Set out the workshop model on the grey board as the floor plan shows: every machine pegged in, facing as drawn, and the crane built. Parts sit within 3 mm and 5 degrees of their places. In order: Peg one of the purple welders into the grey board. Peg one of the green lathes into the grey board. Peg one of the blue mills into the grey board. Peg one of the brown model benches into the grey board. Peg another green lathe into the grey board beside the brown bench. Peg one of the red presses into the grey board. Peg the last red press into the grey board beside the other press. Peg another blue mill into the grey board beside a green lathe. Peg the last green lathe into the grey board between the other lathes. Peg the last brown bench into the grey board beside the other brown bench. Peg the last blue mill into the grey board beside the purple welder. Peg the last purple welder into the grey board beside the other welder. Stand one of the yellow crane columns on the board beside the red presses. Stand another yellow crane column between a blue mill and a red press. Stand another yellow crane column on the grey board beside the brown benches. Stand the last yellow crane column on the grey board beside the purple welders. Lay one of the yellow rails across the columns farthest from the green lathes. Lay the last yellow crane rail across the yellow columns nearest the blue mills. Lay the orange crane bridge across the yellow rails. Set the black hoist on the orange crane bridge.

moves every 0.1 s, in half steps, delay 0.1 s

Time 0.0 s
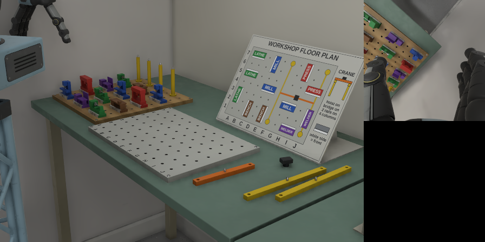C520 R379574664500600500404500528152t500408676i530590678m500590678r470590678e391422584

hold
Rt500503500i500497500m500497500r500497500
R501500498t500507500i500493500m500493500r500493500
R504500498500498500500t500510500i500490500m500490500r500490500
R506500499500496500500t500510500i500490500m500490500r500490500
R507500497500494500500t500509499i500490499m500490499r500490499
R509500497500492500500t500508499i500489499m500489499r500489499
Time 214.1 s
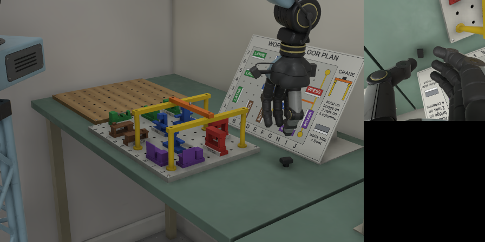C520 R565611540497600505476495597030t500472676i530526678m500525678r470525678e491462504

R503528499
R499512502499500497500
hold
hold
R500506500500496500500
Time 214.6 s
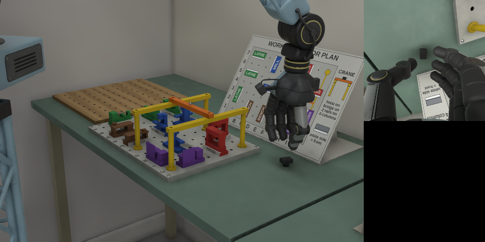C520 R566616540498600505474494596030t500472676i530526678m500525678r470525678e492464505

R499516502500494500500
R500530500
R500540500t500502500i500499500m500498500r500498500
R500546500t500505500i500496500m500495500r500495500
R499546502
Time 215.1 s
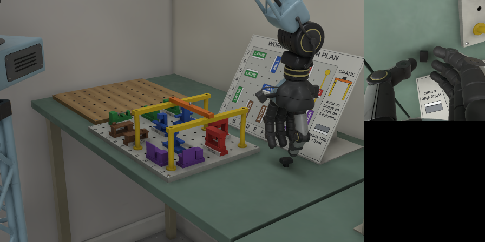C520 R566623540497600505471494596029t500473676i530525678m500525678r470525678e496471505

R499532502t500505500i500496500m500495500r500495500
R499520502t500505500i500496500m500495500r500495500
Rt500505500i500496500m500495500r500495500
Rt500500501i500496500m500499500r500495500
Rt500499500i500496500r500495500
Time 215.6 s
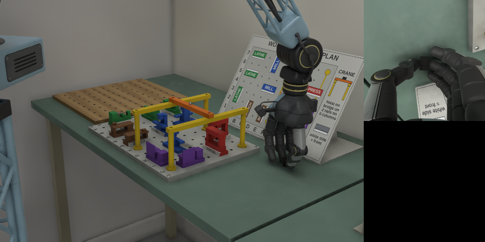C520 R567630540498600505471494596017t500479676i530519678m500519679r470517678e497474506

Ri500496501r500495500
Ri500496500r500495500
Ri500495500r500495500
Ri500494500r500495500
Ri500495500r500496500
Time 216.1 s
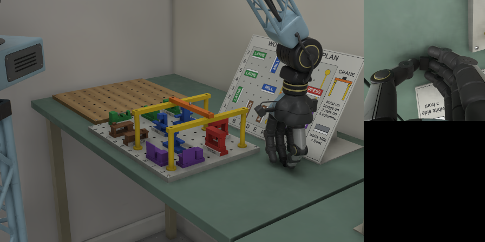C520 R567630540498600505471494596019t500477676i530513678m500519678r470510678e497474506

Ri500495500
Rt500503499i500500499m500498499r500499499
Rt500504499i500500499
Rm500497499r500499499
hold
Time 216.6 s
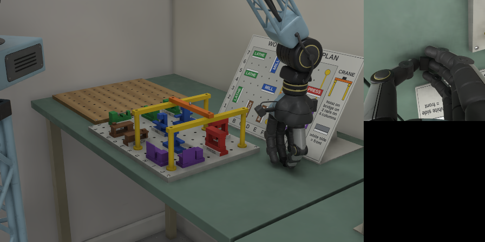C520 R567630540498600505471494596017t500479676i530509677m500519678r470507677e497474506

hold
R498498499
R500494500
R500488500
R500480500
R500458500
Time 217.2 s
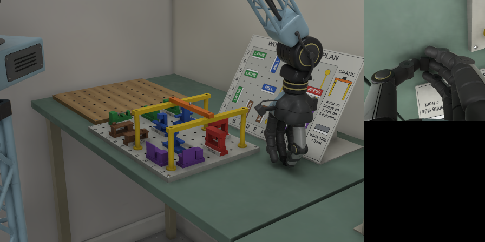C520 R567628540498600505471494596017t500479676i530509677m500519678r470507677e496472505

R497436501
R485416505500506500500
R475404510500514500500
R453400517499526502500
R429404525501540503500
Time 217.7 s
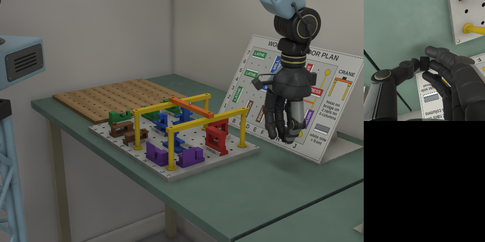C520 R563607541499600505479495598017t500479676i530509677m500519678r470506677e486453507

R403420535501554503500
R387440541499564502500
R381466544499568502500
R378484545501568503500
R380494541501568503500
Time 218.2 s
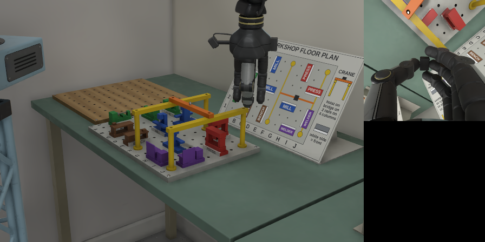C520 R534591552502600505534494594017t500479676i530509677m500519678r470506677e464430521

R386498540499564502500
R401500536499556502500
R419500529499546502500
R445500519499532502500
R465500513500518500500
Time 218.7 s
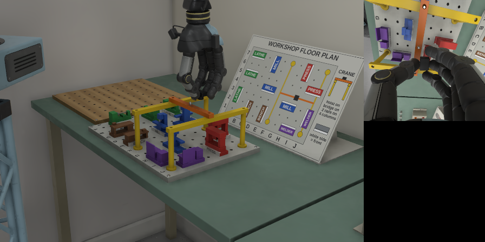C520 R508590561504600503577494564017t500479676i530509677m500519678r470506677e450421536

R484500506502508501500
R494500501501502503500
hold
hold
R499506502499500502500
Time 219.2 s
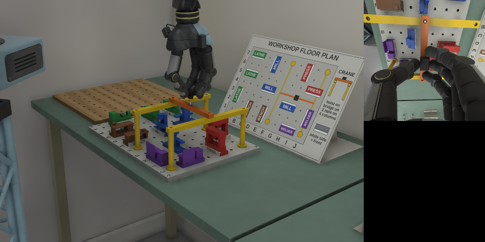C520 R504591562504600504581495559017t500479676i530509677m500519678r470506677e449421537

R497510501499502502500
R497512501
R498512499
R501514498
R500512500
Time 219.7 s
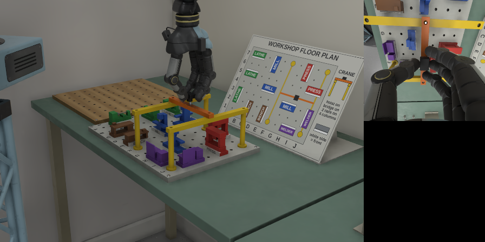C520 R504593562503600503581496558017t500479676i530509677m500519678r470506677e451423538

R500508500
R500506500
hold
hold
hold
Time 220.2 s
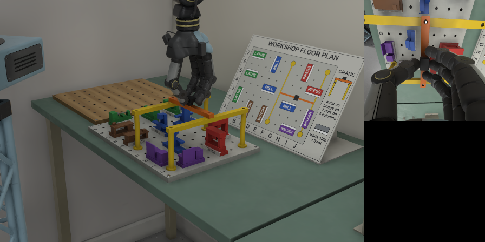C520 R504595562503600503581496558017t500479676i530509677m500519678r470506677e452423539

R498498499
R500498500t500501500m500499500
R500498500t500499500m500501500
Ri500501500r500501500
Rt500499500i500502500m500501500r500502500
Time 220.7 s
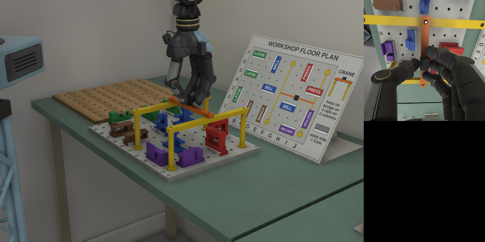C520 R504595562503600503581496558019t500478676i530510677m500520678r470506677e452423539

Rt500498500m500501500
Rt500497500i500504500m500503500r500504500
Rt500493500i500509501m500506500r500509501
Rt500493500i500513501m500507500r500514501
Rt500495500i500512501m500504500r500515501
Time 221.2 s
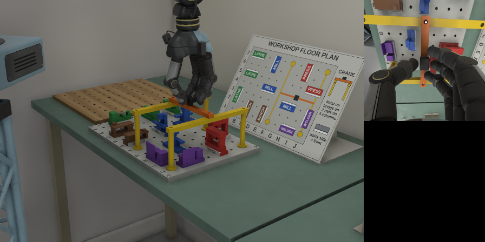C520 R504595562503600503581496558029t500473676i530518678m500525678r470515678e452423539

Rt500499500
Rm500499500
hold
hold
R500490500
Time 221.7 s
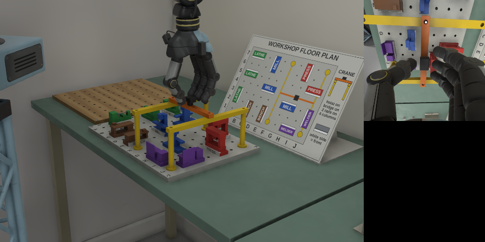C520 R504595562503600503581496558032t500471676i530526678m500526678r470525678e452423539

R500476500t500499500i500502500m500501500r500502500
R500456500t500496500i500505500m500504500r500505500
R499438502t500492500i500508500m500508500r500508500
R497418501t500490500i500510500m500510500r500510500
R494406498499500502500t500488500i500511500m500512500r500511500
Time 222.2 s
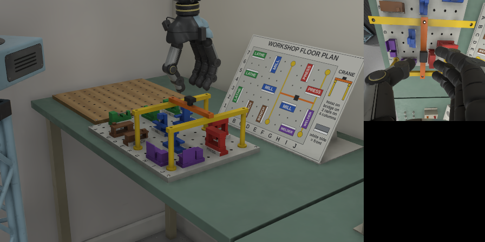C520 R504581562504600503581495558044t500466676i530533679m500533678r470533678e441416535

R481406492t500488500i500512500m500512500r500512500
R467416485t500490500i500510500m500509500r500510500
R449434479
R441454476
R452476483
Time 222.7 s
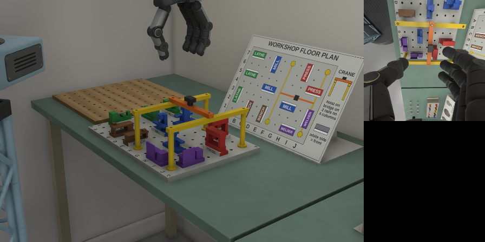C520 R494561558504600503581495558068t500453676i530545679m500544678r470545678e419405527

R470492490
R489500495
R497502498
hold
hold
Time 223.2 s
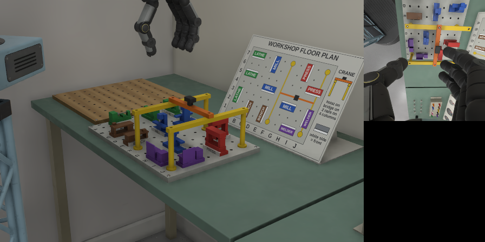C520 R490560556503600503581496558069t500453676i530546679m500545678r470545678e416404526

hold
hold
hold
hold
hold
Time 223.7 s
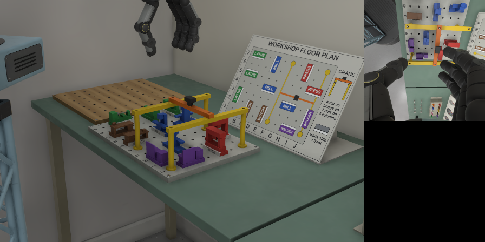C520 R490560556503600503581496558069t500453676i530546679m500545678r470545678e416404526

done
